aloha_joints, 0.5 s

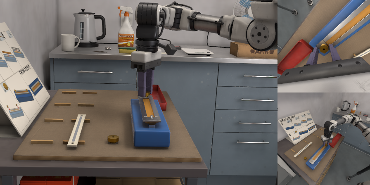R joints 29 94 -84 123 -83 92 -74, 579 219 92, 0 0 -100, 20 98 0, 37. Torso joints 645. Base. Camera 316 1296 349, 25 -94 -23, -96 -26 4
[0.502, 1.648, -1.474, 2.140, -1.451, 1.610, -1.291, 0.34, 0.645, 0.000, 0.000, 0.000]

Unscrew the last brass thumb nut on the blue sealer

[0.507, 1.687, -1.505, 2.143, -1.436, 1.562, -0.162, 0.34, 0.649, 0.000, 0.000, 0.000]
